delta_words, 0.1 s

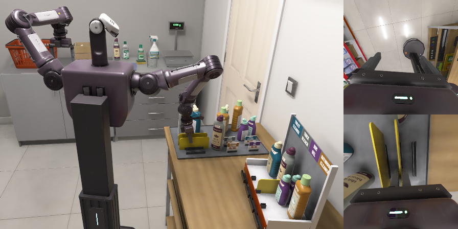R 142 892 1419, 21 98 3, 14 0 -99, 7. L -629 482 1633, 0 100 0, 99 0 -11, 110. Base. Camera 959, 2 45 89, 100 -3 0

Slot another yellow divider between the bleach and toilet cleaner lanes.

R close 7 L right 0 B500500500
